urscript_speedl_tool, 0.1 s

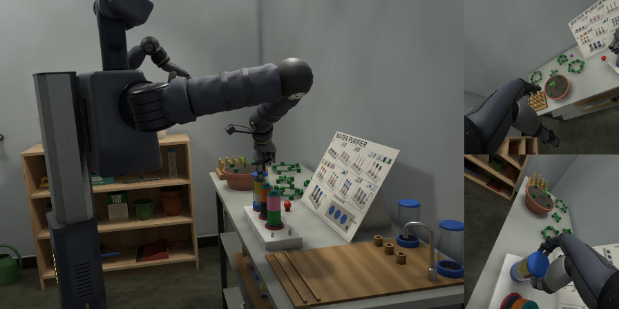R 79 343 1341, 0 100 0, 12 0 99, 49, tips 13 14 124, 24 78 125, 6 77 125, -10 43 56, -22 42 51. L -210 75 1643, 0 100 0, -94 0 -35, 96, tips 15 12 123, 21 -106 124, 4 -106 125, -13 -107 122, -28 -104 102. Base. Camera 502, -1 20 98, 100 5 0

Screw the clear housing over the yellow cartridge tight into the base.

speedl(in_tool([0.002, -0.005, 0.002, -0.01, 0.01, 1.64]), a=5) # right
rq_move(166) # right
set_thumb([0.000, 0.000, 0.000]) # right
set_index([0.000, 0.000, 0.000]) # right
set_middle([0.000, 0.000, 0.000]) # right
set_ring([0.000, 0.000, 0.000]) # right
set_little([0.000, 0.000, 0.000]) # right
speedl(in_tool([0.000, 0.000, 0.000, 0.00, 0.00, 0.00]), a=5) # left
rq_move(0) # left
set_thumb([0.000, 0.000, 0.000]) # left
set_index([0.000, 0.000, 0.000]) # left
set_middle([0.000, 0.000, 0.000]) # left
set_ring([0.000, 0.000, 0.000]) # left
set_little([0.000, 0.000, 0.000]) # left
set_base([0.000, 0.000, 0.00])
